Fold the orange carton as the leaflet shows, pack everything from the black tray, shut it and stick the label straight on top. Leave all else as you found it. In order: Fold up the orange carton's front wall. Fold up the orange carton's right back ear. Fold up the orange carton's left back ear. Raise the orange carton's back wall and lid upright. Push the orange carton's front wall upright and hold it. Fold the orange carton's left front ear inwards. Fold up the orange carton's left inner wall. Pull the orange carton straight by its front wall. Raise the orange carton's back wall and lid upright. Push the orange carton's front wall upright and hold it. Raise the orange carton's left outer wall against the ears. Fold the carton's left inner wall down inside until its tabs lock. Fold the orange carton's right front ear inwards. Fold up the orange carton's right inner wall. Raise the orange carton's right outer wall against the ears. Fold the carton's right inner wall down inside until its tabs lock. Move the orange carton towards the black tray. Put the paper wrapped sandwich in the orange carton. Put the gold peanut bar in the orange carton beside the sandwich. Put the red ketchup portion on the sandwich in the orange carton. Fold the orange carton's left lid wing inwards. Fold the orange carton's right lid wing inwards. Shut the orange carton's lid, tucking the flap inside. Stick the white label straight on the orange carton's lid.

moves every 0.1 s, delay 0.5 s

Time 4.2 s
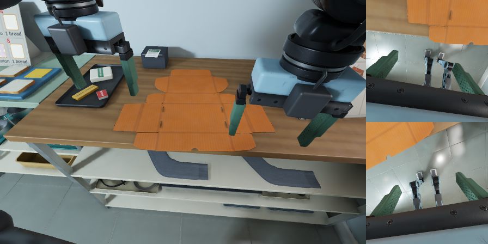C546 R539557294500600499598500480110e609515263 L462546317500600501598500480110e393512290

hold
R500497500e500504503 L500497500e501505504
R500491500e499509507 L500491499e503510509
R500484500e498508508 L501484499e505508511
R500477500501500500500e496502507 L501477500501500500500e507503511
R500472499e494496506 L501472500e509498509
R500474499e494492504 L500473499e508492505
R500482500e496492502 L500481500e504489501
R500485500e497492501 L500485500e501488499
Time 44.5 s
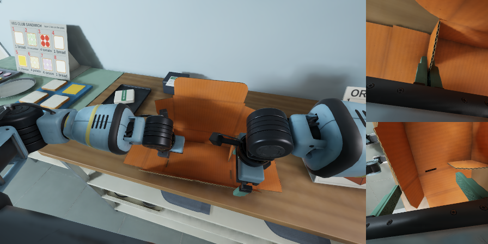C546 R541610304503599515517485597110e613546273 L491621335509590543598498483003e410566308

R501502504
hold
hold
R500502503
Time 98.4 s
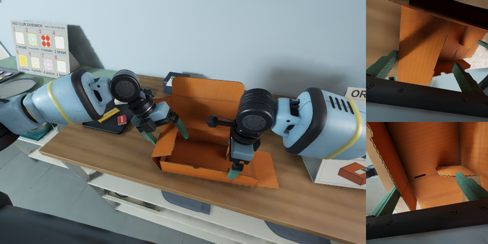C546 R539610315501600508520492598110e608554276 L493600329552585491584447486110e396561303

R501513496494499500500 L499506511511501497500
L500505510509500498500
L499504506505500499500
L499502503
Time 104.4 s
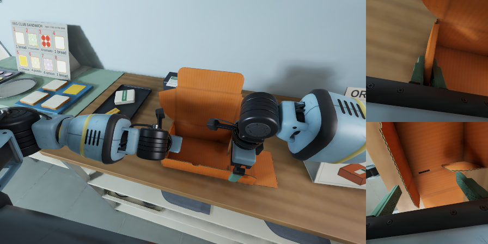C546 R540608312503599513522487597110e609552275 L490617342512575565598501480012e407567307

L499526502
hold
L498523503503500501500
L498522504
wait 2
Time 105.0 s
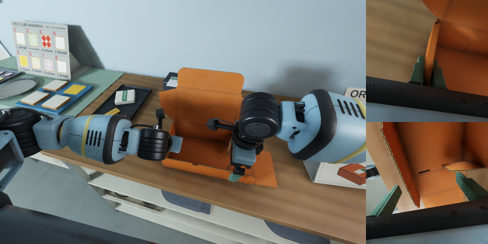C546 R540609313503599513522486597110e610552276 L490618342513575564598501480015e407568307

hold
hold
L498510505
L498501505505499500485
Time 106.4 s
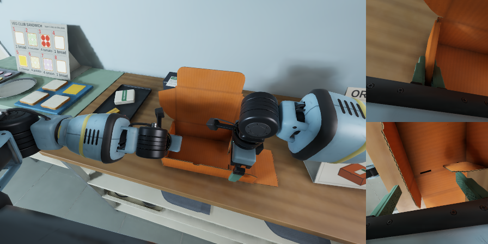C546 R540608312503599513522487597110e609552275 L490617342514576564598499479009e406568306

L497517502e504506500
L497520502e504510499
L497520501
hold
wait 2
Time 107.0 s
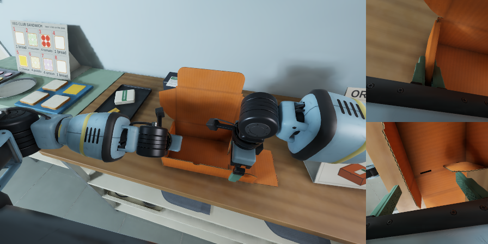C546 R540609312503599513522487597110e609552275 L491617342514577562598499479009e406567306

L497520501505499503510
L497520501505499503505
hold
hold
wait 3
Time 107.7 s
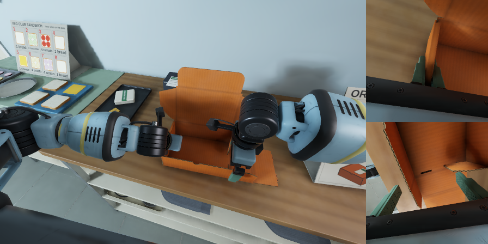C546 R540609312503599513522487597110e610552275 L491617342514577562598499479009e407567307

hold
hold
hold
L498521501
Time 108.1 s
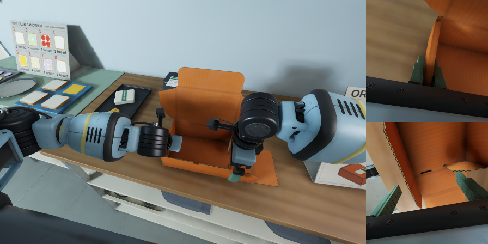C546 R540609312503599513522487597110e609552275 L490618342513577562598501479014e407567307

L498525501
hold
L498525501
L498525501
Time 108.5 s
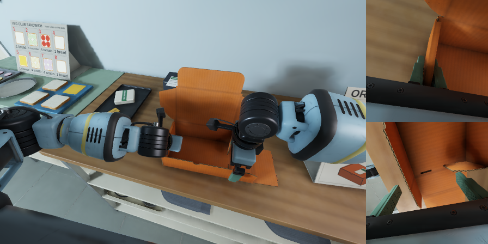C546 R540609312503599513522487597110e609552275 L490618342512577562598501479014e407567307

hold
hold
R502484489498500500460 L497520502506499501486
R505470473496500501500 L497516502507499502500
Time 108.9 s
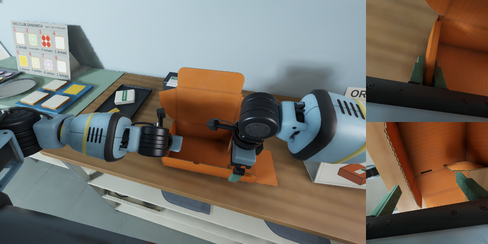C546 R540609312503599513522487597110e610552276 L490618342513578562598501479014e407568307

R507477459494499501500 L497512502507499503500
R508494450492499501500 L496509503508499504500
R508512453492499502500e518506484 L496508503
R508528462492499502500
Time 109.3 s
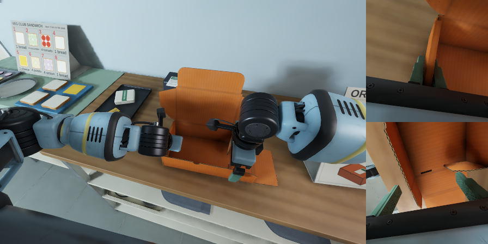C546 R540608311503599512522487597110e610552275 L491619342513578561598501479012e407568307

R509541483 L496510503505499505500
R510545505
R510530518499500500500
R509511526
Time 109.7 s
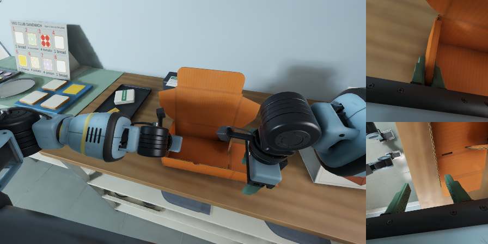C546 R543600292502600504521496598070e616549270 L490618342513577562598501479009e407568306

R502502530
R495501530
R488501526
R482501521e481498517
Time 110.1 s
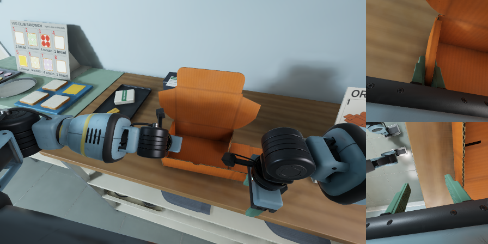C546 R548618289500600498520502598070e620559265 L490618342513577562598500479009e407568306

R477501515e478498518
R474501510
R474501503
R477501499500500500480
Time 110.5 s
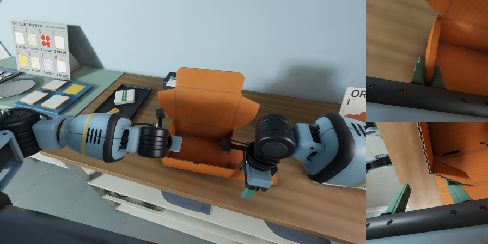C546 R547618300500600498520502598070e618559268 L490618342512577562598501480009e407568306

R484501500
R492501503500500501466
R496501505
R496501505500500500473
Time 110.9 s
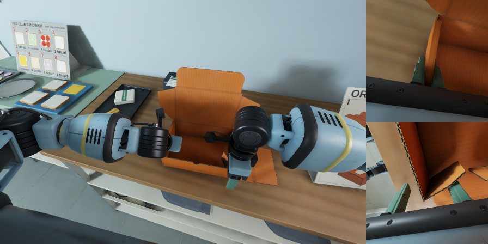C546 R537618305500600497520502598070e608559275 L490618342512577562598501480009e407568306

R496501505
R495501504500499501492
R495502503499499501500
R495504502
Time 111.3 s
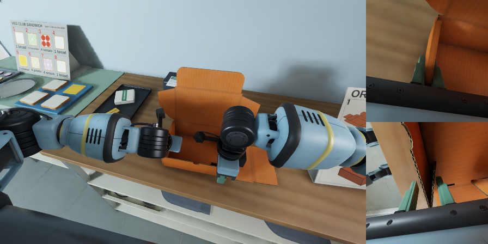C546 R531619305500600498521502598029e603559278 L490618342513577562598501480009e407568306

R496504501
R496504501497499502497
R496504500497499502497
hold
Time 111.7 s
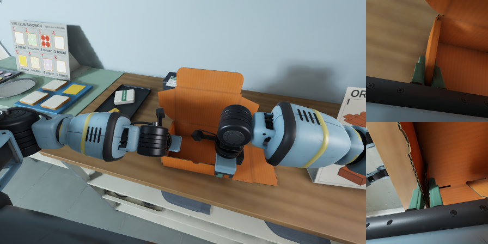C546 R530619307501600500521500598011e601559279 L490619342512578561598501479009e406568306

R495503500497500502531
R496498502
R497490504
R504472506
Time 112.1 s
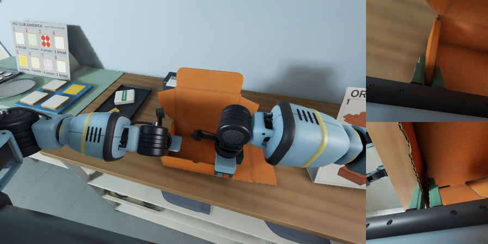C546 R530619308501600500520500598010e601559279 L490619342512578561598501479009e406568307

R510459506499501500500e507475499
R523463507500509500500
R536474508500519500460
R544487508500528499500 L498510503
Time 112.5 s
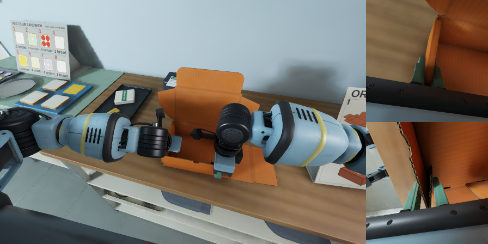C546 R529618308500600498521502598031e601559280 L490618342513577562598501479009e407568306

R546495508500535499500
R546499507500538499500
R546499507500538499500e524496479
R546500507500538499500
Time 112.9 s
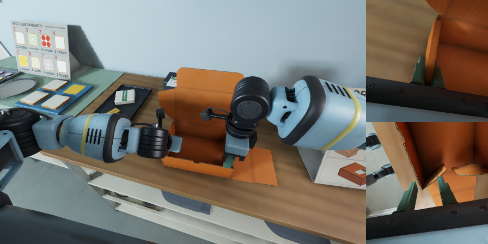C546 R537603311500600498530502595041e605551279 L490618342513577562598501479009e407568307

R546503506500539498500
R544511503500539498500
R539520500500537499500
R531530498500533499500e513511482
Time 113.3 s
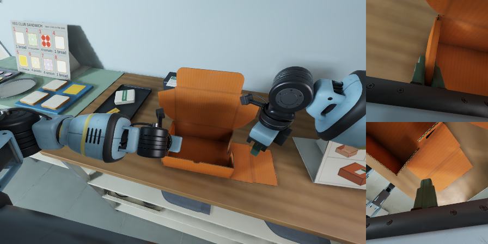C546 R557600314500600498575501566000e617550270 L490618342513577562598501479009e407568306

R521536498500527499500e508511488
R512535498500516500500
R506531499500505500500
R502524500
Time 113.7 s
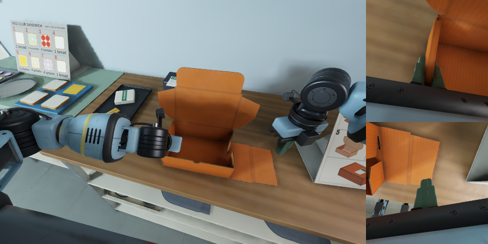C546 R576603315502600498599499513000e626550260 L490618342513577562598501479009e407568306

R500519500
R500515501
R500512501
R500507501
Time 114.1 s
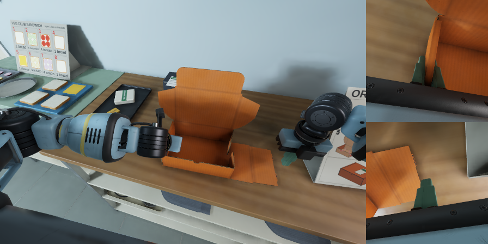C546 R585617314501600497598498479000e630555254 L490618342513577562598501479009e407568306

hold
hold
R493504503
R487504504
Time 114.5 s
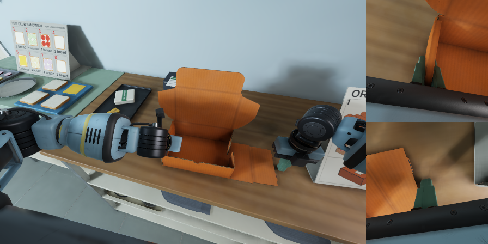C546 R585625314502600497598498480000e630559254 L490618342513577562598501479009e407568306

R485505504
R487504504
R490501503
R491497502
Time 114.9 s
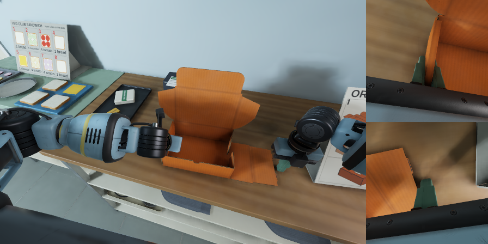C546 R585625314502600497598498480000e629560254 L490618342513577562598501479009e407568306

R491492503
R490487503
R487484503e498492504
R484482503e496490507
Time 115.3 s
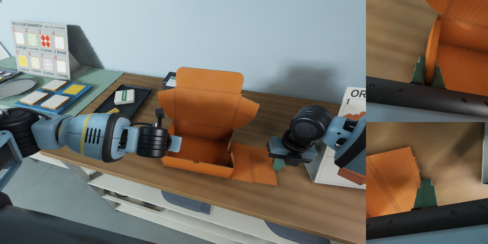C546 R581625315503600497598496479000e627560257 L490618342513577562598501479009e406568307

R478482505
R473484506
R468490507
R465499507
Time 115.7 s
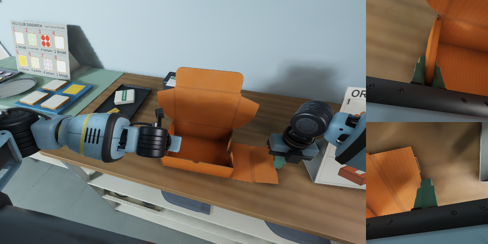C546 R580621315504600497598496479000e627559257 L490618342513577562598501479009e406568306

R469508507
R475508506
R479511505
R482514504
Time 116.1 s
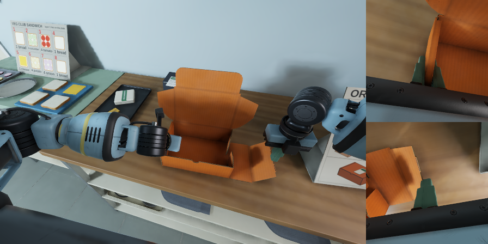C546 R574612317504600497598496480000e625555261 L489619342512578561598501480009e406568306

R486515503
R489515503
R493515502e494504504
R495514501
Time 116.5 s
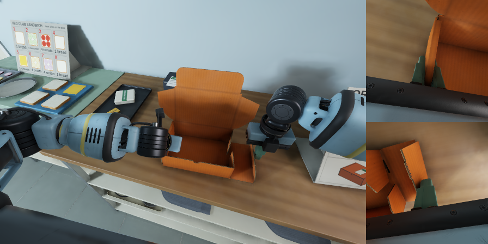C546 R561614319502600497598497480000e618556268 L490618342512578562598501479009e407568306

R497512501
R498512500
R499509500
R500505500
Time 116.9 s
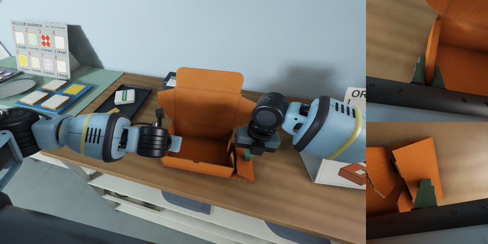C546 R555621320502600497598497480000e613560271 L490618342512578562598501479009e407568306

R500491500499499502500
R500474500500499504540
R500463502501500507540
R499462502502500510540
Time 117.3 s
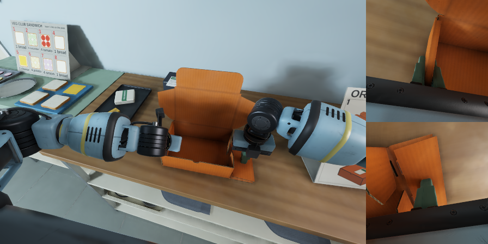C546 R554624321502600498598498480000e612561272 L490619342512578561598501479009e407568306

R496464500502500510540e512485492
R493466499502500509540
R495480499501500506540
R499494500500500502540
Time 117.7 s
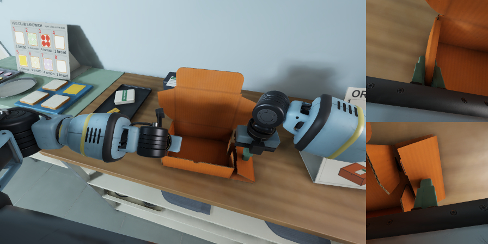C546 R554614321496600498598503480012e615558271 L490618342513577562598501479009e407568306

R501501502499500500540
hold
hold
hold
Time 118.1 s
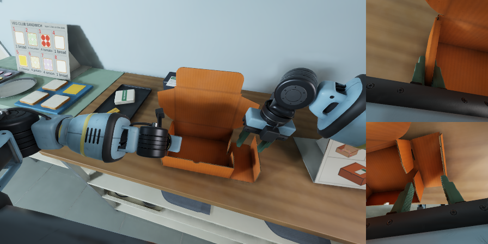C546 R552601320484599502597516481063e618553268 L490618342513577562598501479009e407568306

hold
R501501500
R501501499
R501501499
